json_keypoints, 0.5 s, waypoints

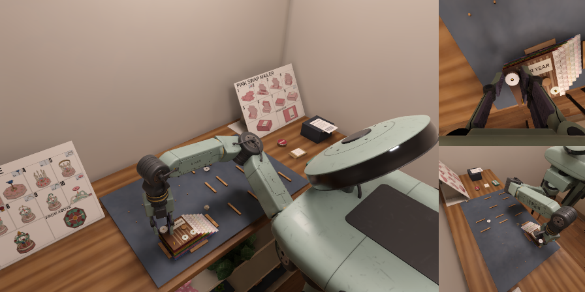R 556 270 904, 0 0 -100, -36 -93 0, 32. Base. Camera -26 522 1685, 62 -51 -60, -64 -77 1
{"arm": {"points": [555.9, 270.1, 1024.3, 565.2, 294.2, 904.3, 546.3, 246.0, 904.3]}, "base": [0.0, 0.0, 0.000]}

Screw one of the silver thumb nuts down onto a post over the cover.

{"arm": {"points": [555.6, 270.1, 1023.6, 559.1, 279.4, 903.6, 551.8, 260.8, 903.6]}, "base": [-0.2, 0.2, 0.001]}
